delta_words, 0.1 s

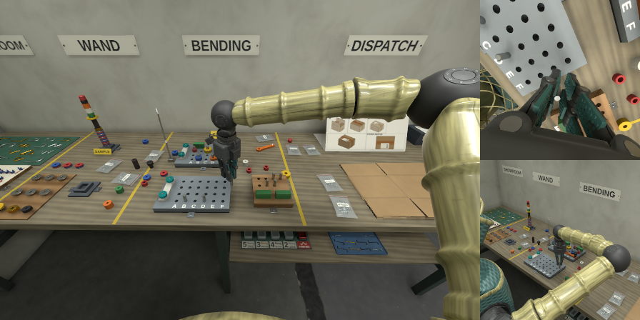R -43 447 510, 0 100 1, 72 -1 70, 10. Base. Head 7 37. Camera 1322, 0 60 80, 100 0 0

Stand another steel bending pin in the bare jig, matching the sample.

R left 41 down 4 near 17 tipaway 0 close 10 B500500500
